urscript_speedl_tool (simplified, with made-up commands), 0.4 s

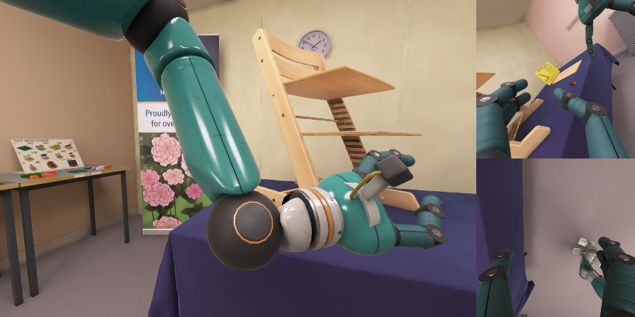R 446 118 88, 0 100 0, -18 0 -98, 126, tips 0 -75 146, 12 74 147, -12 74 147. L 233 73 238, 97 -4 25, 20 71 -68, 38, tips 0 6 144, 12 -51 147, -12 -48 147. Base. Head 29 5. Camera 298, 0 9 100, 100 0 0

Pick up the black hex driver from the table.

right: speedl(in_tool([0.000, 0.000, 0.000, 0.00, 0.00, 0.00]), a=5)
right: rq_move(0)
right: set_thumb([0.000, 0.000, 0.000])
right: set_index([0.000, 0.000, 0.000])
right: set_middle([0.000, 0.000, 0.000])
left: speedl(in_tool([0.000, 0.000, 0.000, 0.00, 0.00, 0.00]), a=5)
left: rq_move(179)
left: set_thumb([0.000, 0.000, 0.000])
left: set_index([0.000, 0.000, 0.000])
left: set_middle([0.000, 0.000, 0.000])
set_base([0.019, -0.041, 0.061])
set_head([0.00, 0.00])
